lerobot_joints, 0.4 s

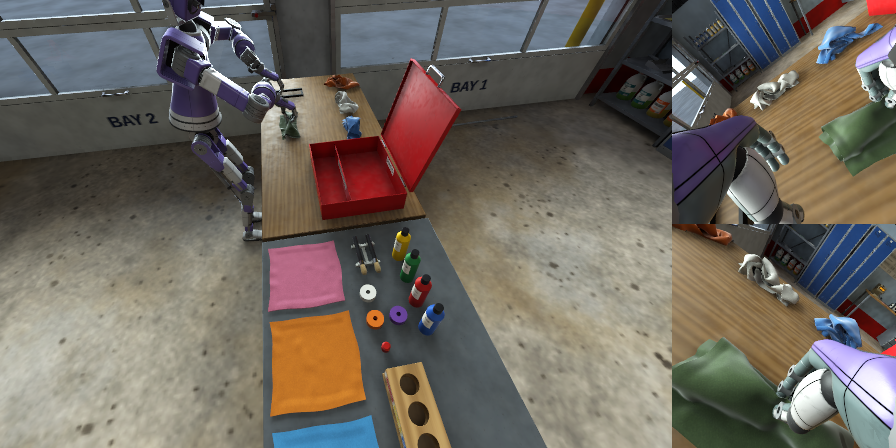R joints 68 27 -92 113 19 -86 91, 402 -9 898, -1 0 -100, 100 -1 -1, 0, tips 15 41 123, 21 55 125, 4 54 124, -12 54 120. L joints 72 69 -92 143 21 -74 85, 337 190 967, 0 0 -100, -100 0 0, 50, tips 15 -14 124, 21 -79 125, 4 -79 125, -12 -80 121. Torso joints 519. Base. Camera 408 -1524 1734, 10 64 -76, 98 -18 -2
{"right_j1.pos": 68.4, "right_j2.pos": 27.0, "right_j3.pos": -92.1, "right_j4.pos": 112.9, "right_j5.pos": 18.8, "right_j6.pos": -85.8, "right_j7.pos": 90.8, "right_grip.pos": 0, "right_thumb_x.pos": 15.2, "right_thumb_y.pos": 41.4, "right_thumb_z.pos": 122.9, "right_index_x.pos": 21.0, "right_index_y.pos": 55.1, "right_index_z.pos": 125.4, "right_middle_x.pos": 3.9, "right_middle_y.pos": 54.3, "right_middle_z.pos": 124.5, "right_ring_x.pos": -12.0, "right_ring_y.pos": 54.1, "right_ring_z.pos": 120.0, "left_j1.pos": 72.0, "left_j2.pos": 69.2, "left_j3.pos": -91.9, "left_j4.pos": 142.9, "left_j5.pos": 21.5, "left_j6.pos": -74.4, "left_j7.pos": 84.6, "left_grip.pos": 52, "left_thumb_x.pos": 14.7, "left_thumb_y.pos": -14.4, "left_thumb_z.pos": 123.9, "left_index_x.pos": 21.4, "left_index_y.pos": -79.1, "left_index_z.pos": 125.1, "left_middle_x.pos": 4.2, "left_middle_y.pos": -79.3, "left_middle_z.pos": 125.1, "left_ring_x.pos": -12.3, "left_ring_y.pos": -80.0, "left_ring_z.pos": 121.4, "t1.pos": 519.0, "forward.pos": 0.0, "left.pos": 0.0, "turn_left.pos": 0.0}

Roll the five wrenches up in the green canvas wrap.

{"right_j1.pos": 68.4, "right_j2.pos": 27.4, "right_j3.pos": -91.9, "right_j4.pos": 114.3, "right_j5.pos": 19.2, "right_j6.pos": -86.2, "right_j7.pos": 90.7, "right_grip.pos": 0, "right_thumb_x.pos": 19.2, "right_thumb_y.pos": 72.4, "right_thumb_z.pos": 105.8, "right_index_x.pos": 19.5, "right_index_y.pos": 34.8, "right_index_z.pos": 116.1, "right_middle_x.pos": 4.5, "right_middle_y.pos": 45.1, "right_middle_z.pos": 120.2, "right_ring_x.pos": -12.0, "right_ring_y.pos": 51.9, "right_ring_z.pos": 120.1, "left_j1.pos": 72.0, "left_j2.pos": 69.2, "left_j3.pos": -91.9, "left_j4.pos": 142.9, "left_j5.pos": 21.5, "left_j6.pos": -74.5, "left_j7.pos": 84.6, "left_grip.pos": 52, "left_thumb_x.pos": 14.8, "left_thumb_y.pos": -14.2, "left_thumb_z.pos": 123.9, "left_index_x.pos": 21.3, "left_index_y.pos": -79.3, "left_index_z.pos": 125.1, "left_middle_x.pos": 4.2, "left_middle_y.pos": -79.4, "left_middle_z.pos": 125.0, "left_ring_x.pos": -12.3, "left_ring_y.pos": -80.2, "left_ring_z.pos": 121.4, "t1.pos": 518.9, "forward.pos": -0.1, "left.pos": 0.1, "turn_left.pos": 0.0}
